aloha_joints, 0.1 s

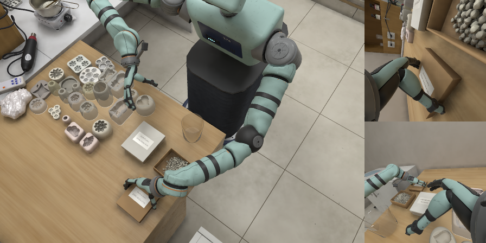R joints 96 87 -72 137 54 -35 134, 513 -75 160, 0 82 -57, 100 0 0, 81, tips 12 -19 99, 18 97 100, 3 97 101. L joints 82 30 -28 53 94 -73 -60, 768 100 11, 50 0 -87, 0 100 -1, 81, tips 13 20 98, 17 -98 98, 3 -98 99. Torso joints 83. Camera 876 373 1031, -37 -29 -88, -61 80 -1
[1.434, 0.531, -0.491, 0.921, 1.649, -1.281, -1.045, 1.00, 0.013, 0.020, 0.098, 0.017, -0.098, 0.098, 0.003, -0.098, 0.099, 1.680, 1.514, -1.263, 2.396, 0.940, -0.616, 2.337, 1.00, 0.012, -0.019, 0.099, 0.018, 0.097, 0.100, 0.003, 0.097, 0.101, 0.083]

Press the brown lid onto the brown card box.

[1.434, 0.530, -0.492, 0.920, 1.648, -1.281, -1.045, 1.00, 0.013, 0.012, 0.101, 0.017, -0.091, 0.101, 0.003, -0.095, 0.100, 1.680, 1.514, -1.263, 2.395, 0.940, -0.616, 2.336, 1.00, 0.013, -0.020, 0.098, 0.018, 0.098, 0.100, 0.003, 0.097, 0.101, 0.083]
